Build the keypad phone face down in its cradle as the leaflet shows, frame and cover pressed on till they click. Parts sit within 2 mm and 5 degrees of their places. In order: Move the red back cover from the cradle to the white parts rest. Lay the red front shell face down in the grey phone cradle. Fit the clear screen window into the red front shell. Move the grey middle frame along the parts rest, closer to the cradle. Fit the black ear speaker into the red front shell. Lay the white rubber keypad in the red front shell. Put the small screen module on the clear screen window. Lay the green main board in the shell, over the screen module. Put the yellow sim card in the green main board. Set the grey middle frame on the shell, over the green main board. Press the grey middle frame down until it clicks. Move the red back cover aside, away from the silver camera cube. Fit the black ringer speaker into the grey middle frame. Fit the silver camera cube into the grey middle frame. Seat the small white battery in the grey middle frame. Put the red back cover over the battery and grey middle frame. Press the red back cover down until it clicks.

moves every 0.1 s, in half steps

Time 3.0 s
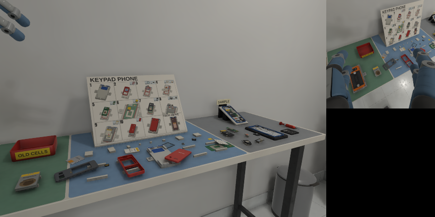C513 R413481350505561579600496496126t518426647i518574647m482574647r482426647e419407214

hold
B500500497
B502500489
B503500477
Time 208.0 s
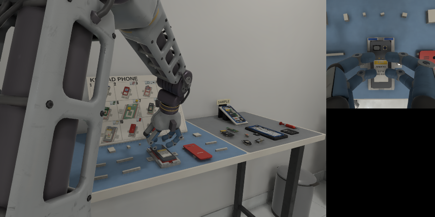C513 R498566409484593534591500542019t518482630i518517630m482517631r482483631e477470307

Rt500490501i500511500m500511499r500489500
Rm500508500
hold
Rt500499499
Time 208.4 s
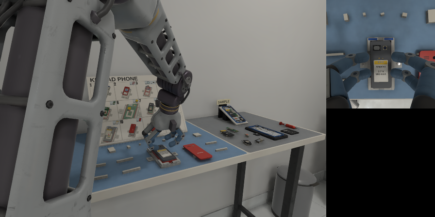C513 R498566409484593534591500542040t518472631i518528630m482528630r482472631e477470307

Rt500500499
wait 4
R500502500t500504500i500497500m500497500r500503500
R501506498t500507500i500493500m500493500r500507500
R501508498t500510500i500490500m500490500r500510500
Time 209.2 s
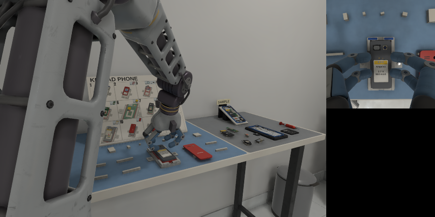C513 R498567409484593534591500542034t518476630i518525630m482525631r482474631e477470307

R501508498t500499500i500499500m500499500r500501500
R501506498t500500499i500497498m500497498r500503498
R501506498t500497500i500498500m500498500r500502500
R501506498t500503500i500496500m500496500r500505500
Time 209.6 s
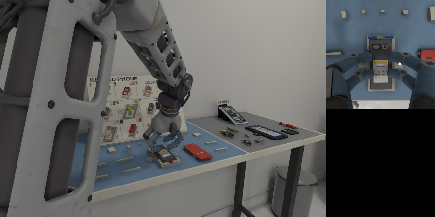C513 R498568408484593534591500542026t518478630i518520629m482520630r482480630e477470307

R501506498t500504501i500496501m500496501r500504501
R500504500t500505500
Rt500504500r500502500
Rt500501499i500497499m500497499r500503499
Rt500499500i500499500m500499500r500501500
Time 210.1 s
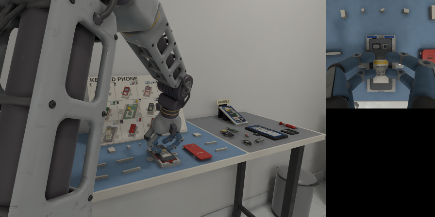C513 R498569408484593534591500542016t518483630i518516630m482515630r482485630e477470307

Rt500499500i500499500m500499500r500501500
Rt500502499i500496498m500496498r500504498
Rt500502500i500500501m500501500r500499500
R500502500t500501501i500501501
hold
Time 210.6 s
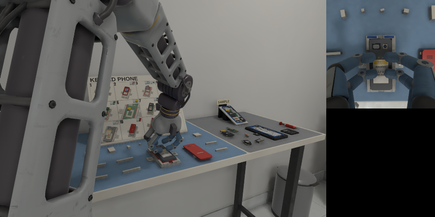C513 R498569408484593534591500542015t518484630i518515630m482515630r482485630e477470307

R500504500r500499501
R500504500
R500504500
R500504500
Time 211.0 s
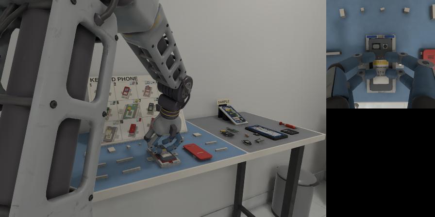C513 R498570408484593534591500542016t518484631i518515631m482516630r482484631e477470308

hold
hold
hold
R500504500m500500501
R500510500
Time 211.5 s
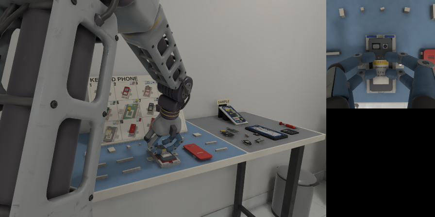C513 R498570408484593534591500542016t518484631i518516631m482516630r482484630e478470308

R500514500
R498516499
R498518499
R498516499
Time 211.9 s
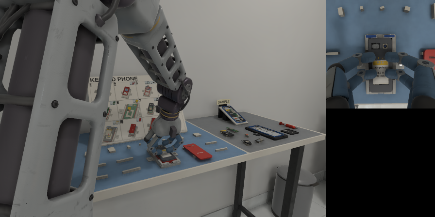C513 R498571409484593534591500542016t518484631i518516631m482515629r482485629e478471308

R499518497r500499502
Rm500501503r500499503
R498520499
hold
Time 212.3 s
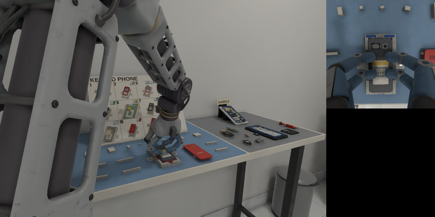C513 R498571409485593534591500542016t518484631i518516631m482515629r482485629e478471309

Rm500502504r500498504
R499520497
Rm500502505r500498505
R499522497m500503505
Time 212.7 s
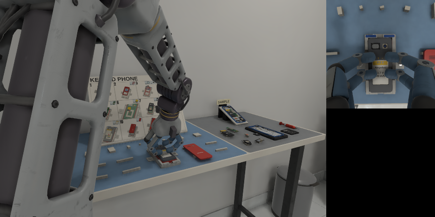C513 R498571409485593534591499542016t518484631i518516631m482515629r482485629e478471309

hold
Rr500497505
Rm500504505
Rm500504506
Rr500496505
R500498500m500505506
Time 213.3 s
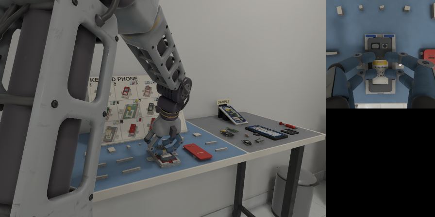C513 R498571408485593534591499542016t518484631i518516631m482514630r482485630e478471308

R498492499500502504500
R498492499501504506500r500496504
Rr500499499
R500498500m500502500r500501497
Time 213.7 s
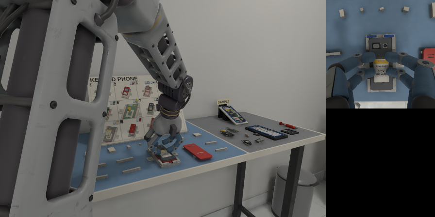C513 R498570408484593534591501540016t518484631i518516631m482518635r482482635e478470308

Rm500501499r500502496
Rm500500498
R500494500t500498500i500503500m500500497r500498499
R500488500501500498500t500494500i500507500m500503497r500494500
R500484500t500491500i500510500m500507498r500491500
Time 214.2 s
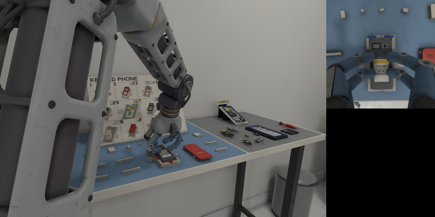C513 R498568408484593534591501540021t518481631i518518631m482519632r482481631e477470307

R500484500t500489501i500511500m500510499r500489500
R500486500t500492500i500509500m500509500
R500490500
hold
